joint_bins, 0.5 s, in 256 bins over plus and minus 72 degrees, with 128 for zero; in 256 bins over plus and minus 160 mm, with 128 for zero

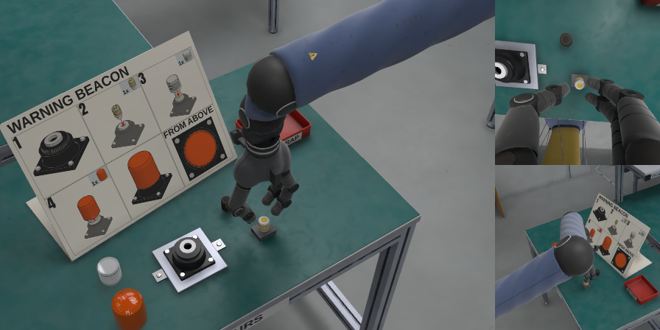R joints 128 26 -126 114 -61 24 -95, 697 -113 80, 1 0 -100, -3 -100 0, 28, tips 0 -26 177, 15 25 178, -15 25 178. Torso joints 446. Camera 89 351 1080, 54 -38 -75, -58 -81 -1

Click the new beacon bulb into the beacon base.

128 128 128 128 128 128 128 48 128 127 128 128 128 128 128 128 128 128
